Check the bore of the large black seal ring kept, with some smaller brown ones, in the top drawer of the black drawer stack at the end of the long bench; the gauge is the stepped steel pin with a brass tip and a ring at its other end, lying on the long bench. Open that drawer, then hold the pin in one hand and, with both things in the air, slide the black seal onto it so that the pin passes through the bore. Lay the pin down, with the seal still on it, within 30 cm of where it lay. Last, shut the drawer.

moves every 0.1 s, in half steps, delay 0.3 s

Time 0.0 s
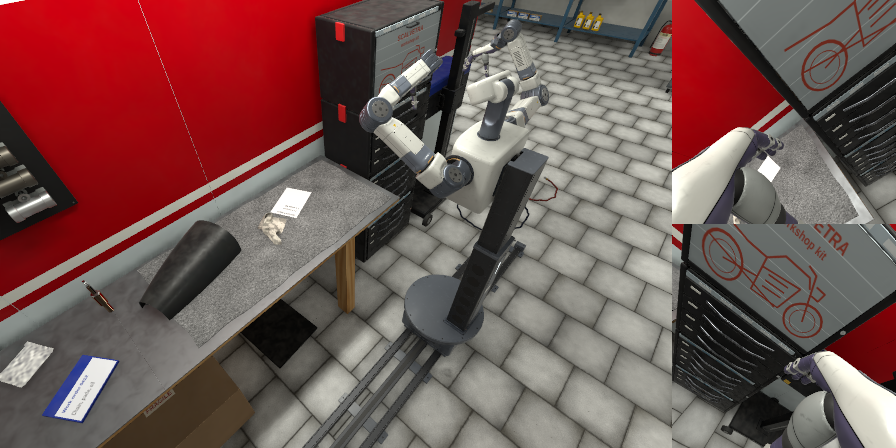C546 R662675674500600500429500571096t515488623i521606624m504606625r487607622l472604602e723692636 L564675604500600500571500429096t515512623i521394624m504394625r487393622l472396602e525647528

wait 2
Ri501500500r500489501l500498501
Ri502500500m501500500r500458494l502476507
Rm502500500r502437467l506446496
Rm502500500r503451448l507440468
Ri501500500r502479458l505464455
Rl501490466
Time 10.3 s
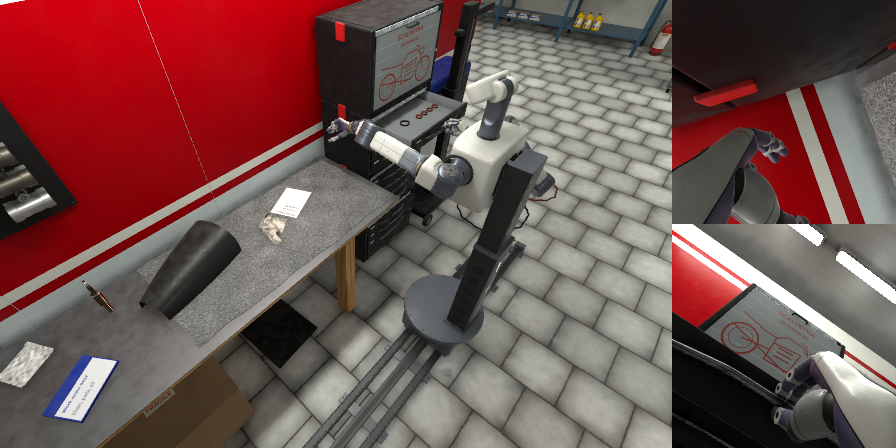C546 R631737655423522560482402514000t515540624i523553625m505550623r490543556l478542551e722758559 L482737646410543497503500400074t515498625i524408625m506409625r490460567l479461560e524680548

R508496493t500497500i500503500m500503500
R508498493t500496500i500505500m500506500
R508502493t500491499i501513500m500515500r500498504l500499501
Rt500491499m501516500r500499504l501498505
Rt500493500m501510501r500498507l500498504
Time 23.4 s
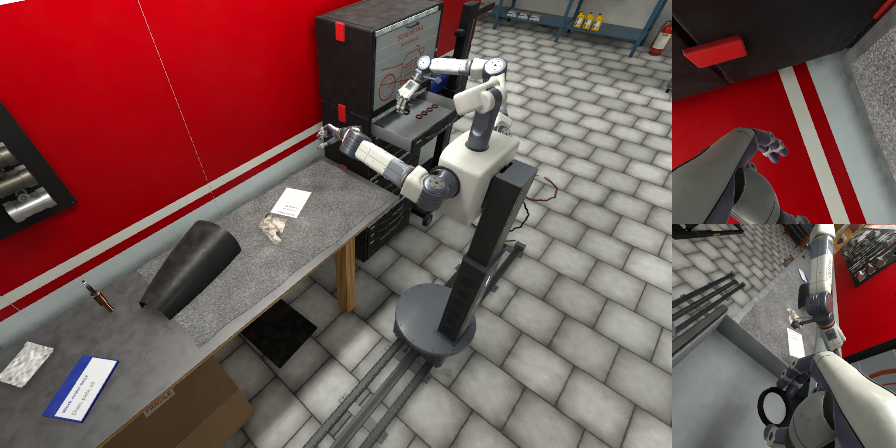C546 R577714661490599511426500433042t515518625i524577625m506574625r490541565l479539558e664659630 L467737631409542499501500400074t515498624i524408625m506409625r490460567l479461560e507680532

B498555495
B498558495
B498560495
B497562494
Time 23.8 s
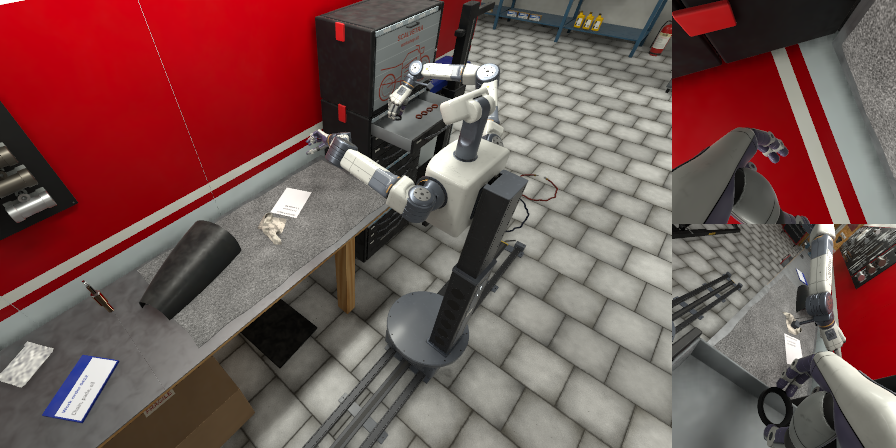C546 R565714646491599511425500434042t515518625i524577625m506574625r490541565l479539558e651659615 L454737618409542500500500400074t515498624i524408625m506409625r490460567l479461560e493680519

B497565494
B497567494
B496569494
B496570494
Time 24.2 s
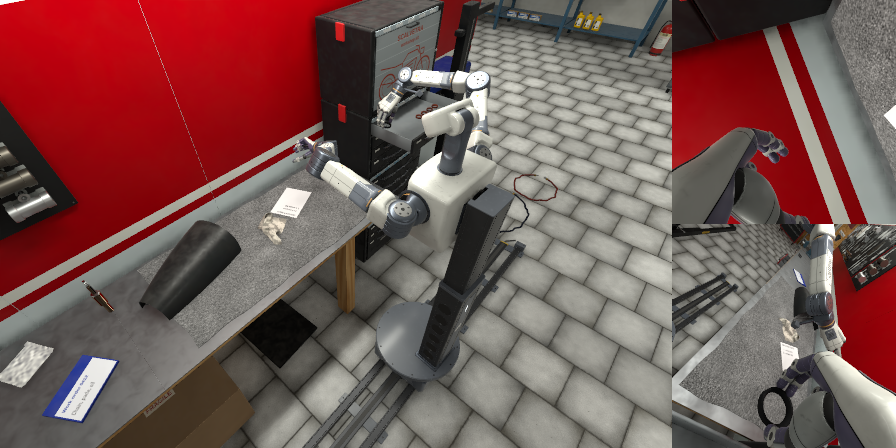C546 R549714629491599511424500435042t515518625i524577625m506574625r490541565l479539558e636659596 L438737603410543501498500400074t515498624i524408625m506409625r490460567l479461560e475680503

B496572494
B495574493
B494576493
B494577493
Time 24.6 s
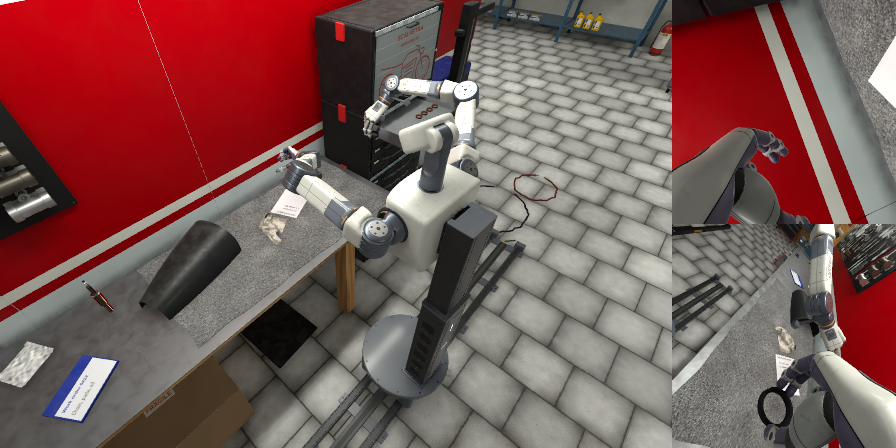C546 R532714609491599511423500437042t515518625i524577625m506574625r490541565l479539558e617659575 L420737584410543503497500400074t515498624i524408625m506409625r490460567l479461560e456680484

B494576494
B494577493
R501500503 B493578493
B492578493
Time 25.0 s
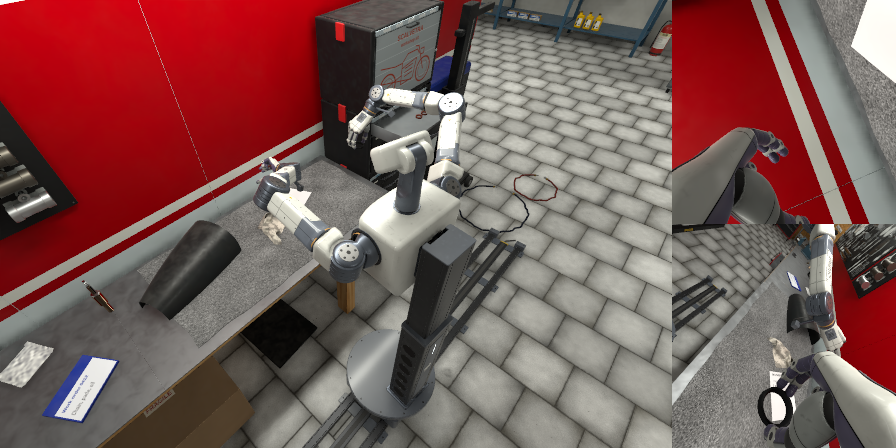C546 R512714587491599511421500438042t515518625i524577625m506574625r490541565l479539558e598659551 L401737565410543505495500400074t515498624i524408625m506409625r490460567l479461560e434680464

B492578493
B492578493
B491577493
B491577493
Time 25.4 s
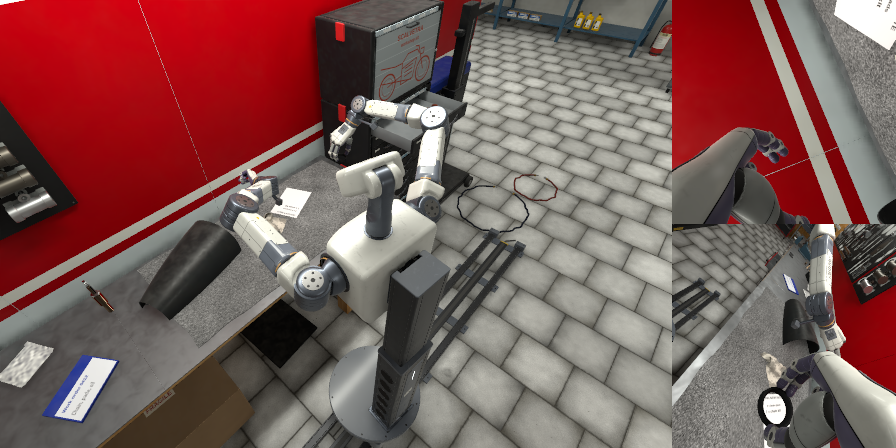C546 R492714564492599512420500440042t515518625i524577625m506574625r490541565l479539558e577659526 L380737544410543507493500400074t515498624i524408625m506409625r490460567l479461560e411680442

B491576493
B490574494
B490574494
B491572494
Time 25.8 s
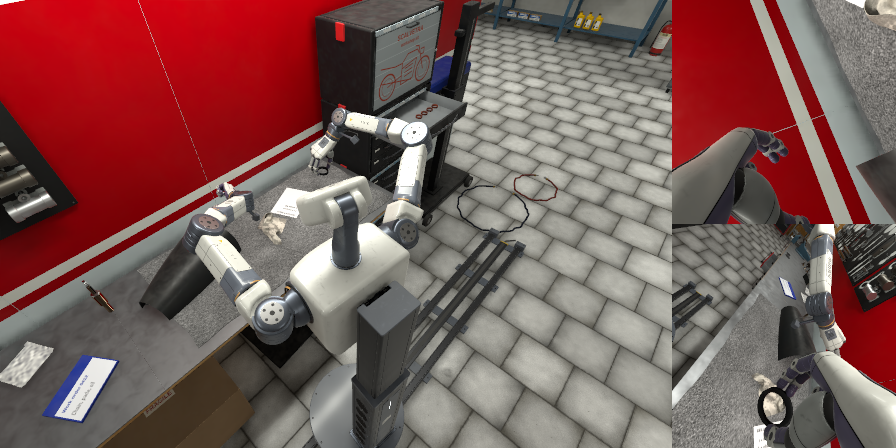C546 R475714544492599512419500441042t515518625i524577625m506574625r490541565l479539558e556659502 L362737526410543508491500400074t515498624i524408625m506409625r490460567l479461560e389680421

B490570494
B489569494
B490566494
B490565494
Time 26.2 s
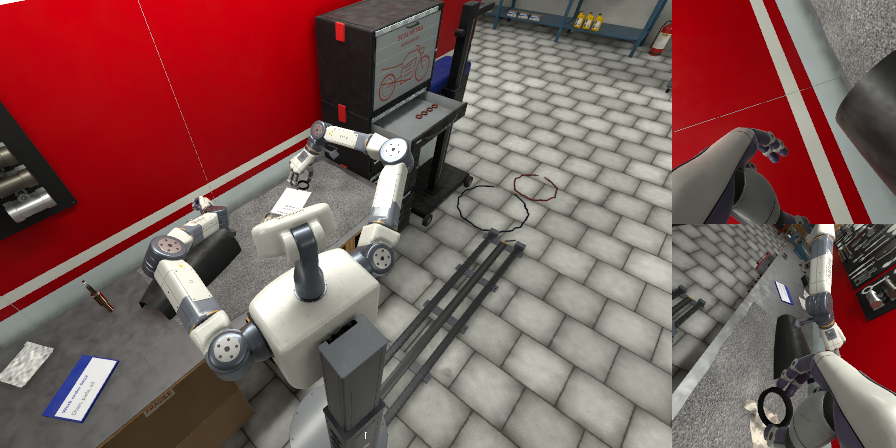C546 R453714519492599512418500443042t515518625i524577625m506574625r490541565l479539558e536659478 L340737504410543510489500401074t515498624i524408625m506409625r490460567l479461560e367680401

B490562494
B490559494
B490557495
B491555495
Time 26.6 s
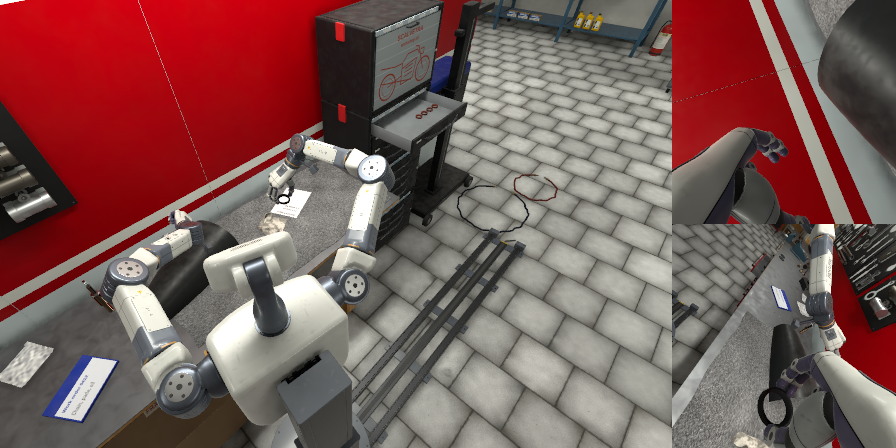C546 R436714499492599512417500444042t515518625i524577625m506574625r490541565l479539558e518659457 L323737485410543512487500401074t515498624i524408625m506409625r490460567l479461560e348680382

B491552496
B491548496
B492545496
B492542496
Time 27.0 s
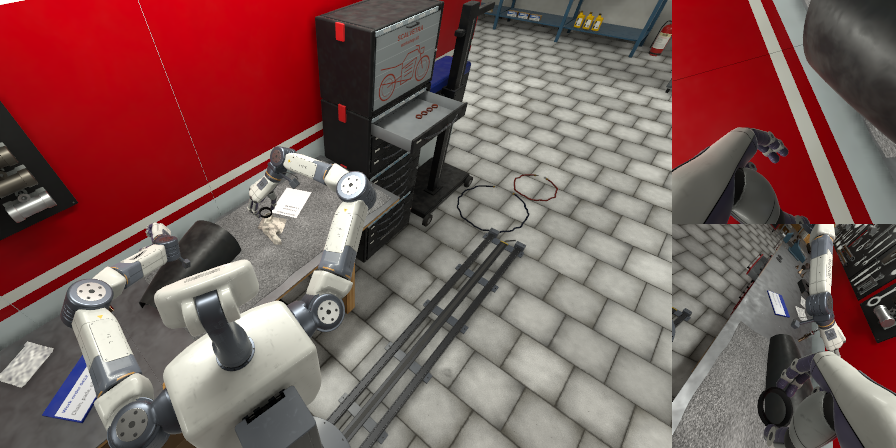C546 R421714482492599512416500446042t515518625i524577625m506574625r490541565l479539558e502659438 L308737470410543513485500401074t515498624i524408625m506409625r490460567l479461560e331680366

B492538496
B494535497
B495532497
B494528498
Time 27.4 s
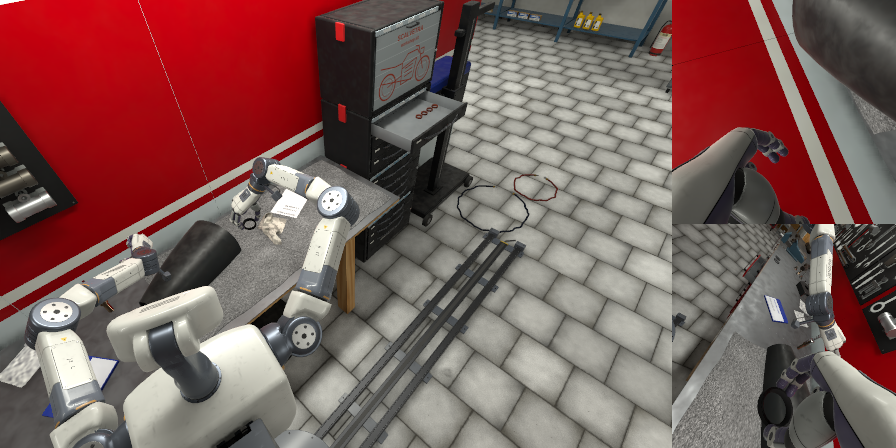C546 R409714468493599512415500447042t515518625i524577625m506574625r490541565l479539558e490659423 L295737458411543514484500401074t515498624i524408625m506409625r490460567l479461560e318680354

B494524498
B496520498
B497516498
B498512499
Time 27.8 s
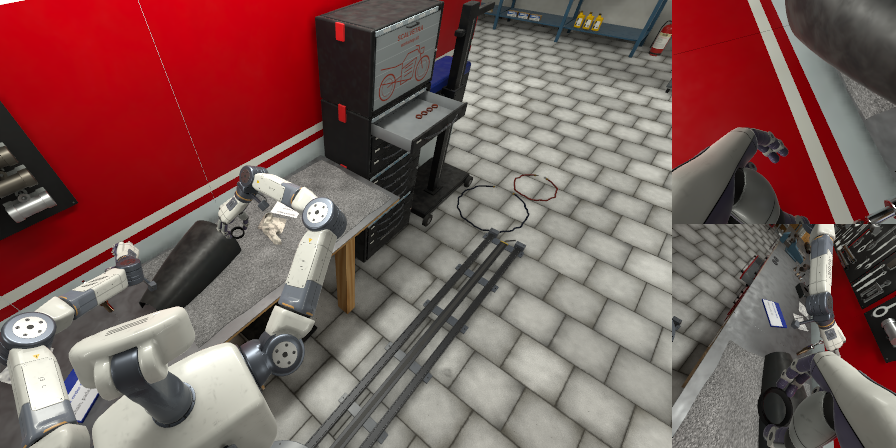C546 R400714459493599512415500447042t515518625i524577625m506574625r490541565l479539558e481659413 L287737449411543515483500401074t515498624i524408625m506409625r490460567l479461560e309680345

B498509499
B499505500
hold
hold
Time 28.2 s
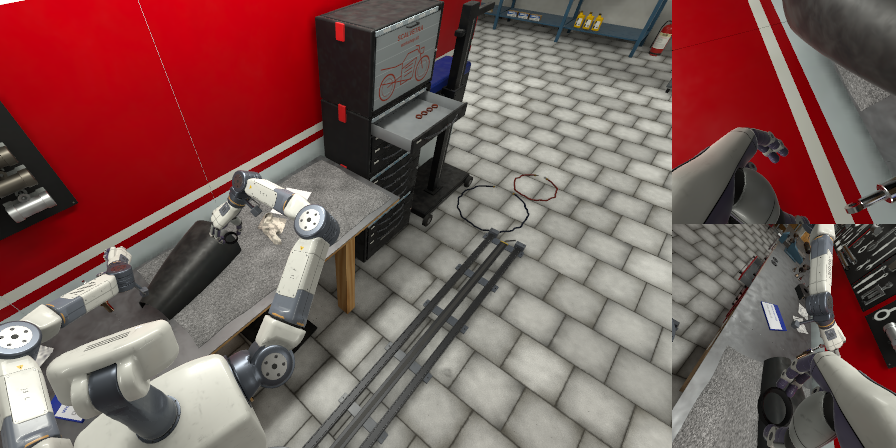C546 R396714453493599513415500448042t515518625i524577625m506574625r490541565l479539558e476659408 L283737444411543516483500401074t515498624i524408625m506409625r490460567l479461560e304680340

hold
hold
hold
hold
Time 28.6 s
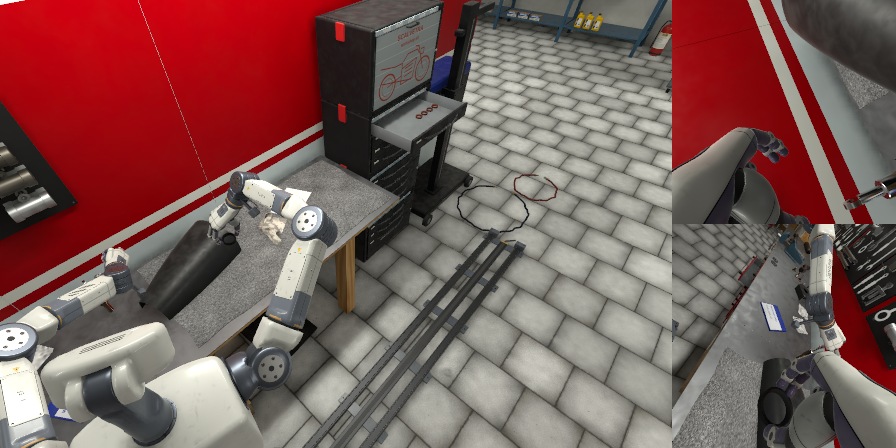C546 R395714452493599512415500448042t515518625i524577625m506574625r490541565l479539558e476659407 L282737443411543516483500401074t515498624i524408625m506409625r490460567l479461560e303680339

R500502500 L500502500
R500514500e500514500 L500514500e500514500
R502530501e500530500 L502530501e500530500
R500546500e500544500 L500546500e500544500
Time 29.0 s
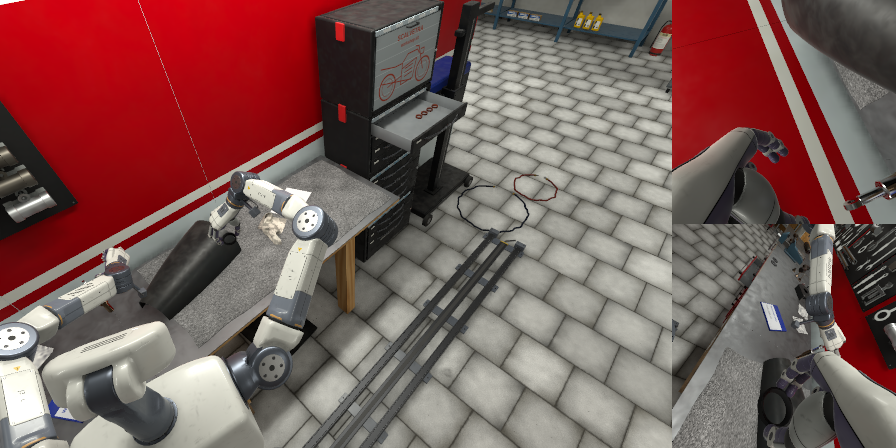C546 R395714453493599512415500448042t515518625i524577625m506574625r490541565l479539558e476659407 L282737443411543516483500401074t515498624i524408625m506409625r490460567l479461560e303680339

R499554502e500548500 L499554502e499550502
R498556499e499548502 L500556500e499552502
R500548500e500546500 L500548500e500548500
R500546500e500546500 L500546500e500546500
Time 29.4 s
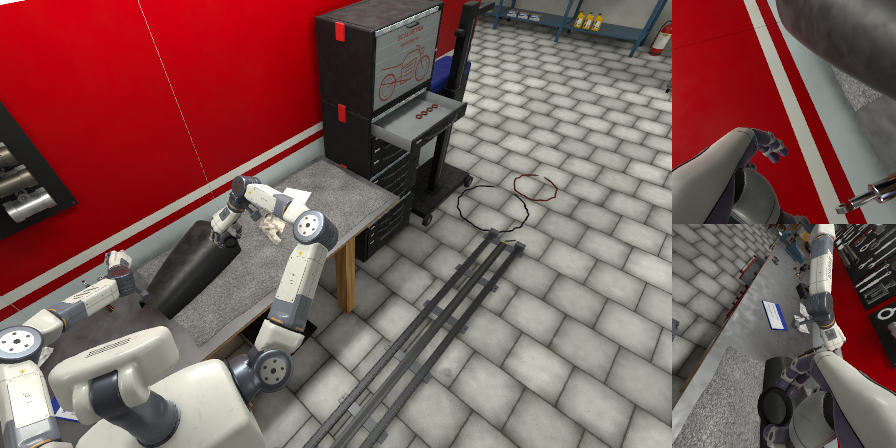C546 R395719453493599512415500448042t515518625i524577625m506574625r490541565l479539558e476664407 L282742443411543516483500401074t515498624i524408625m506409625r490460567l479461560e303685339

R500544500e500546500 L500546500e500544500
R501544498e500544500 L500546500e500544500
R500542500e501544498 L500542500e500542500
R500536500e501544498 L500534500e499540497
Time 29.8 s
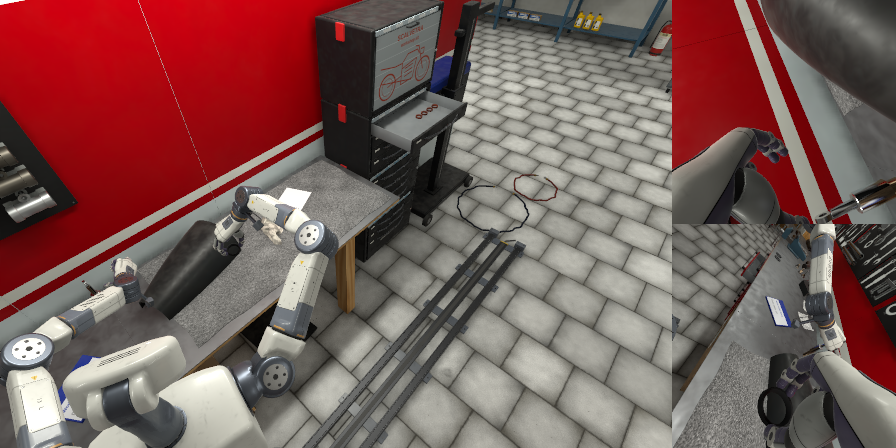C546 R395729453493599512415500448042t515518625i524577625m506574625r490541565l479539558e476674407 L282752444411543516483500401074t515498624i524408625m506409625r490460567l479461560e303695339

R500520500e498530499 L500520500e499526497
hold
hold
hold
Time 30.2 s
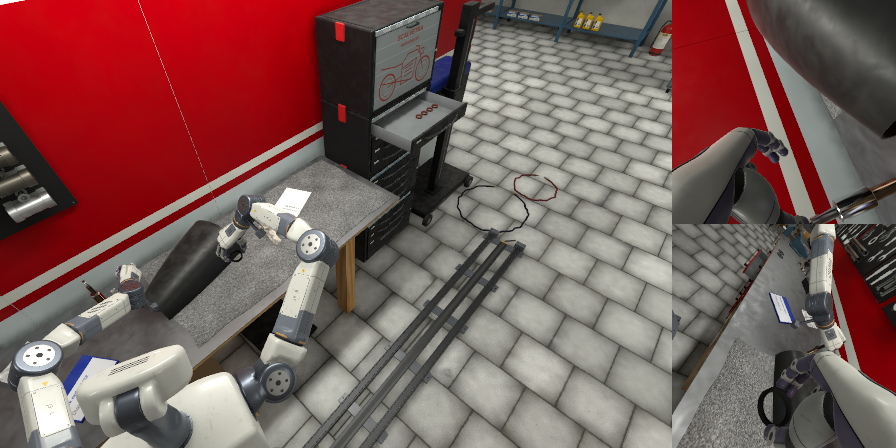C546 R395738453493599512415500448042t515518625i524577625m506574625r490541565l479539558e476683407 L282761444411543516483500401074t515498624i524408625m506409625r490460567l479461560e303704339

hold
L500502500
L494506499t500499500
L470528492500496500500t500489500i499506500m500505499r500500498l500500499
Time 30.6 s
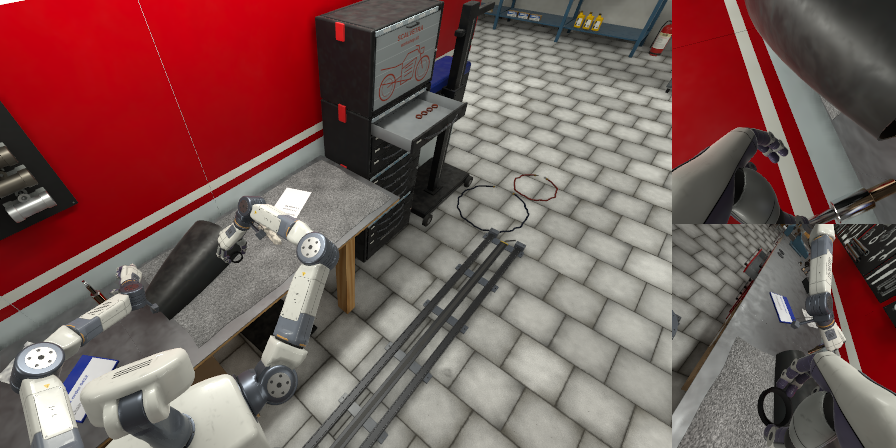C546 R395739452493599512415500448042t515518625i524577625m506574625r490541565l479539558e476684407 L282762443411543516483500401074t515498624i524408625m506409625r490460567l479461560e303705339

L446550487500494500500t500496500i500505500m501504500r500500499
L432564485500492500500t500486500i500508501m500508500r500500498
L437558487500494500500t500502500i501500500m500500501r500500501l501500500
L460538492i500499500m500499500r500500501
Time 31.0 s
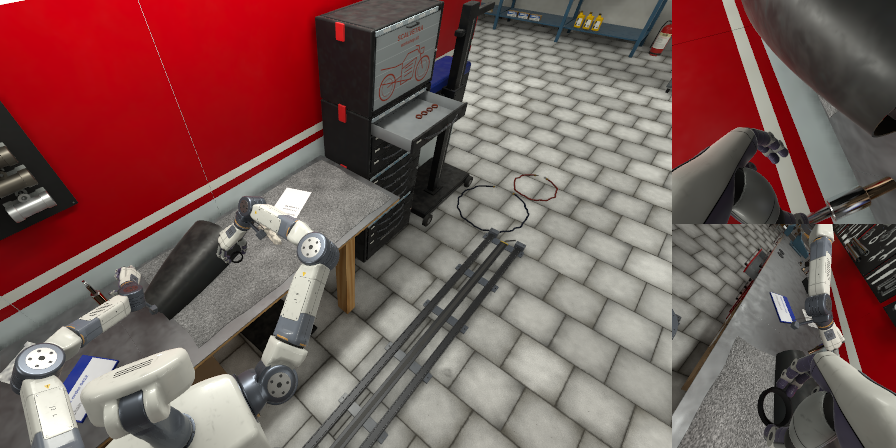C546 R396739453493599512415500448042t515518625i524577625m506574625r490541565l479539558e476684407 L278765443411542514484500401066t515492625i523412625m506411625r490460566l478461559e302706339

hold
hold
L503500499
Lt500499500m500501500
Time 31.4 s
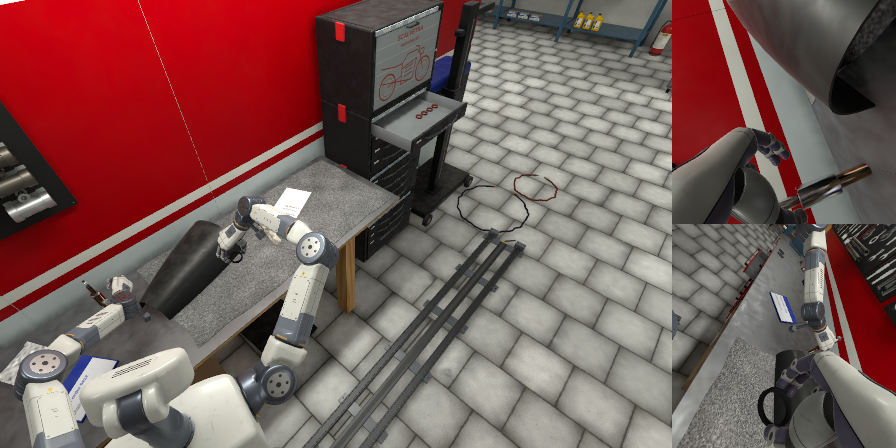C546 R395739453493599512415500448042t515518625i524577625m506574625r490541565l479539558e476684407 L268775440410543511488500401063t515492625i524413626m506413625r490460566l479461559e300714338

L486508502t500496500i500504500m500505500
L464520505
L450526507t500500499i500499500m500501500
L447526508t500494500i500502500m500503500r500500499
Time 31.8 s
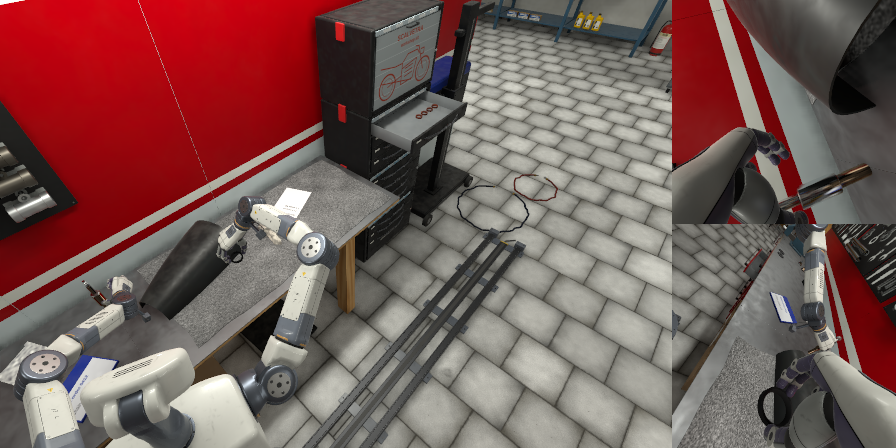C546 R395739453493599512415500448042t515518625i524577625m506574625r490541565l479539558e476684407 L268775440410543511488500401064t515493625i524413626m506413625r490460566l479461559e300714338

L453522506t500499500i500501500m500501500r500499500
L458520504t500492500i500505500m500504500r500500499l500500499
L467514504t500501500i500501500m500499500r500500501l500500501
L471508504t500502500l500500501
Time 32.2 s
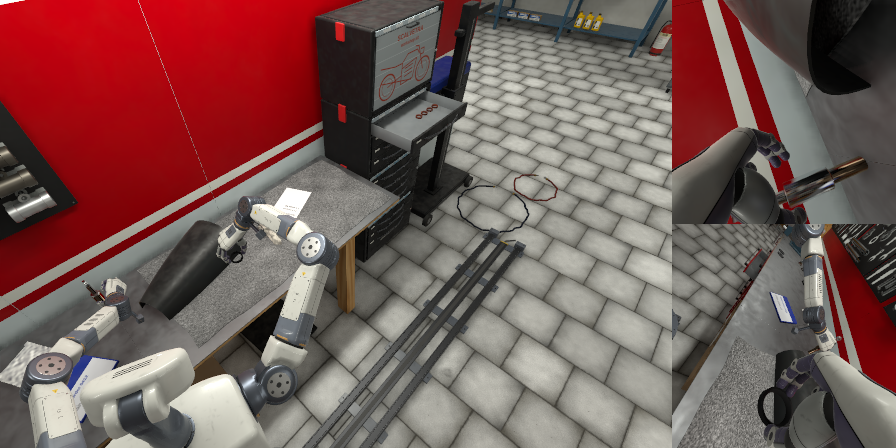C546 R395739453493599512415500448042t515518625i524577625m506574625r490541565l479539558e476684407 L258779441410543511488500401056t515488624i524416626m506418625r490460566l479461559e300719339

L483504503
hold
hold
L500500500t500499500i500501500m500501500
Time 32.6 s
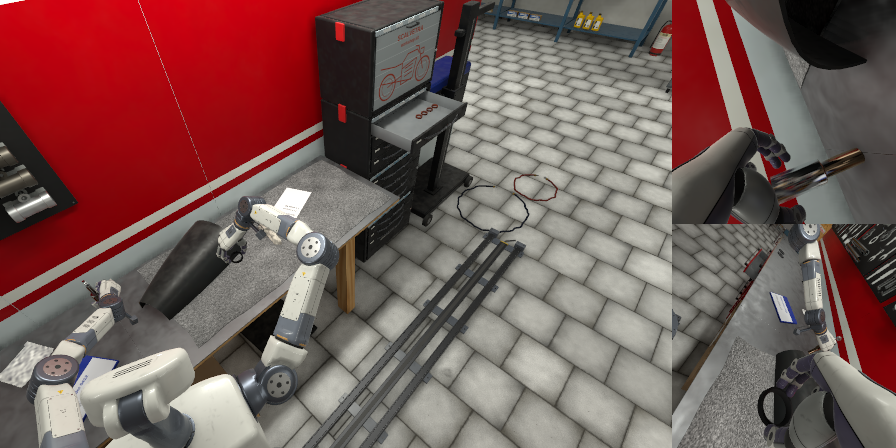C546 R395739453493599512415500448042t515518625i524577625m506574625r490541565l479539558e476684407 L252782442410543511488500401054t515487624i524418626m506418625r490460566l479461560e301724339

Lt500495500i500505500m500505500
hold
Lt500495500i500505500m500505500
Lt500496500i500506500m500505500
Lt500496500i500506500m500505500
